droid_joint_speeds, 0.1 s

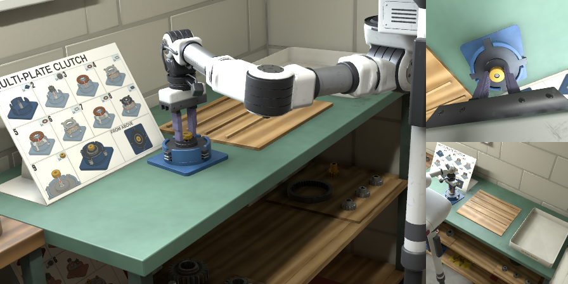R joints -76 93 84 105 86 95 165, 690 196 70, 0 0 -100, 24 97 0, 31. Torso joints 618. Base. Camera -336 1479 649, 56 -76 -35, -82 -58 -6

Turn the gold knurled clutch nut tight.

[0.01, 0.00, 0.01, -0.01, 0.00, 0.00, 0.01, 0.58, 0.000, 0.000, 0.000, 0.00]
